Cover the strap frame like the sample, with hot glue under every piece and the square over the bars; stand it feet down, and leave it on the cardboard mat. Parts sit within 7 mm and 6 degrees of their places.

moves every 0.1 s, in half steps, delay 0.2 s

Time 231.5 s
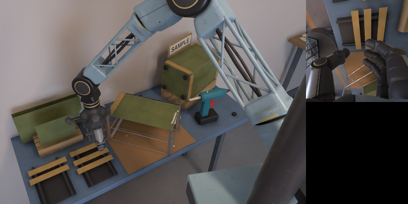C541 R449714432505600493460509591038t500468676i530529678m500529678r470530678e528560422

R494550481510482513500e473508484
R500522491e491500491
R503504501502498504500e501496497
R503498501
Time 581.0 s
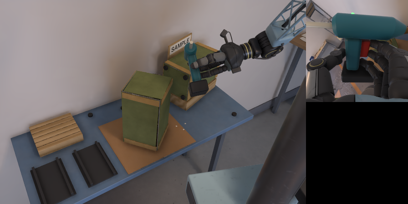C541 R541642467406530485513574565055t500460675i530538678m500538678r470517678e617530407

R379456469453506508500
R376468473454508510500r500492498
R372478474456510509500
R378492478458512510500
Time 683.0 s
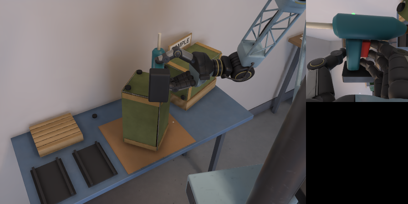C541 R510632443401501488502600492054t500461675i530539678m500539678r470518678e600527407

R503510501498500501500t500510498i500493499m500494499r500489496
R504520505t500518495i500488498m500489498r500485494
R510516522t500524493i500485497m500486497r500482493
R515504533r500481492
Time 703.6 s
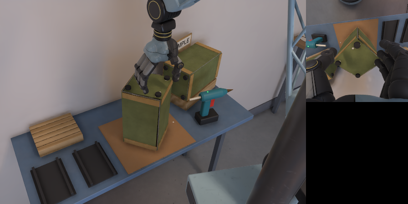C541 R509652457498600499407498463117t500429676i530569678m500570679r470569679e574518386

R498502505498516501500t500489500i500510500m500512500r500511500
R496502506499520498500t500489500i500507501m500509500r500511500
R496502506499524498500t500489499i500510499m500510498r500510498
R496502506500526500500t500491498i500512496m500510496r500510496
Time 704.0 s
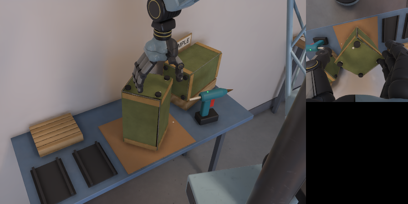C541 R509652458498600499404498471143t500417676i530583678m500583679r470583679e573518387

R498502510498530501500t500486493i500513494m500512494r500510494e487502501
R496502511498532501500t500485492i500512493m500512493r500512493
R494502511499536498500t500484490i500512492m500512492r500512492
R496502511499538498500t500486490i500512491m500512491r500512491
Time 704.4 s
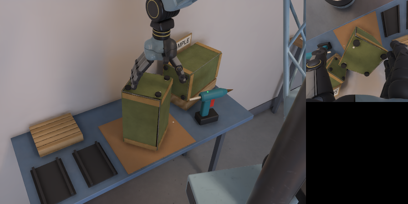C541 R508653460498600498400498494152t500403673i530597674m500597674r470597674e571519388

R496502511499540498500t500487489i500512491m500512491r500512491
R494502511500540500500t500488490i500513492m500513492r500513492
R493502514500542500500t500492492
R496502515499544498500i500505497m500505497r500505497e479506503
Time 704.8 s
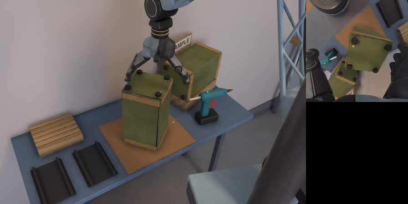C541 R507653462499600498402499519152t500388664i530610666m500610665r470609665e569520389

R495502513497546499500e477506502
R492502512499546498500
R493500514499546498500
R493500514499546498500
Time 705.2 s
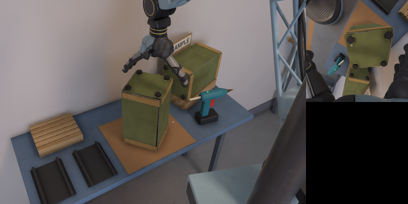C541 R506654465498600497414500551152t500381656i530618660m500618660r470618660e565521389

R493502514501546497500
R493502514502546499500
R493500514502546499500
R493498514501544497500e477506497
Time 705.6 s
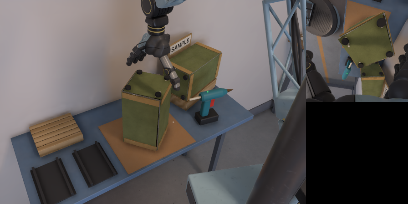C541 R504654468499600497441502580152t500381656i530618660m500618660r470618660e560522391

R492498512499544498500e477506497
R492500512500542500500e481506497
R495500513502540499500
R494498511502538499500
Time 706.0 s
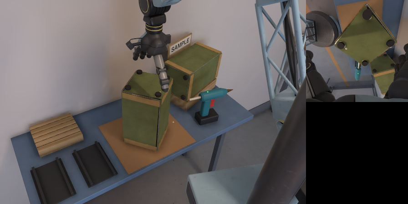C541 R502654471499600497471502596152t500381656i530618660m500618660r470618660e556524390

R493498510502536499500
R493498510502532499500
R496498511502530499500
R495498509502528499500
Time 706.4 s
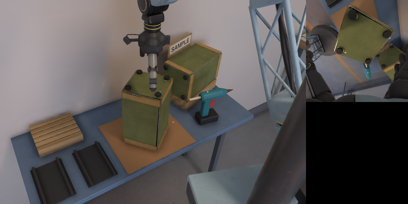C541 R501654474499600498496502600152t500381656i530618660m500618660r470618660e554524390

R494498507502526499500
R496498506500522500500
R496498506500518500500
R496498506502516499500
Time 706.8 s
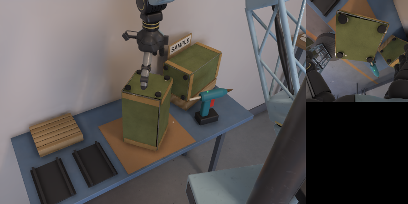C541 R500653476500600500521500598152t500381656i530618660m500618660r470618660e551525390

R497498503502512499500
R498498501500508500500
R501500502500506500500
hold
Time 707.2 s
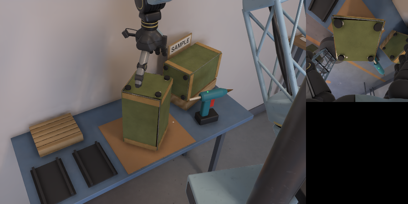C541 R499653477500600500531500595152t500381656i530618660m500618660r470618660e550526390

hold
hold
R498532495500498500500i500499500m500499500r500499500
R494566492t500504504i500495503m500495503r500495503e472516517
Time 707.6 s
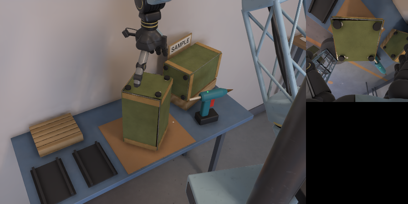C541 R499653477500600500533500594152t500381656i530618660m500618660r470618660e550526390

R494580496t500505505i500494503m500494503r500494503
R497572499i500494503m500494503r500494503
R504554498t500505505i500495503m500495503r500495503
R502536499t500506505i500495504m500495504r500495504
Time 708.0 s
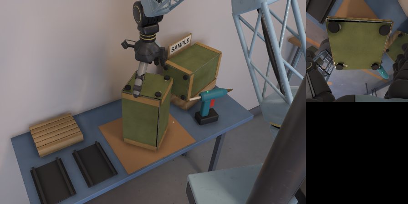C541 R498666476500600500532500595152t500384659i530613663m500613663r470613663e545529393

R500518500t500507505i500495504m500495504r500495504
Rt500508506i500495504m500495504r500495504
Ri500494504m500495504r500495504
Ri500495504m500495504r500495504
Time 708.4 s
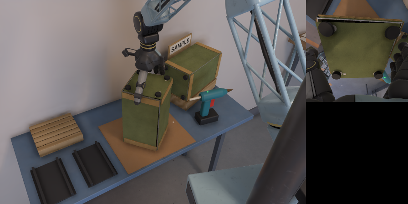C541 R498673476500600500532500595152t500390664i530608667m500607667r470607667e542532397

Rt500506504i500495504m500495504r500495504
Rt500506504i500495503m500494504r500494504
Ri500494504m500494504r500494504
Rt500505504i500494504m500494504r500494504
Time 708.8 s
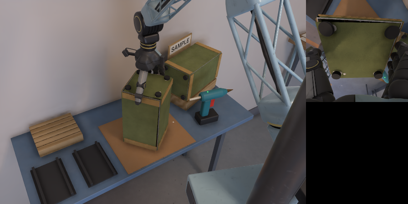C541 R498673476500600500532500595152t500397669i530601672m500601672r470601672e543532397

Rt500505503m500499501r500494504
Rt500507504i500500499r500499501
Rt500505502i500498501m500497501r500497501
Rt500510505i500493503m500493503r500493503
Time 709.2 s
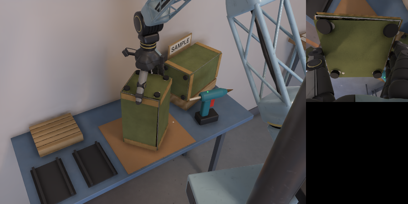C541 R498673476500600500532500595152t500401673i530597675m500598674r470597675e543532397

Rt500519508i500487506m500487505r500486505
Rt500529510i500482507m500483507r500481507
Rt500532510i500482506m500483506r500481506
Ri500483506r500482506
Ri500483506
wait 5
R499494498i500483506
R499486498
R494482501501500502500
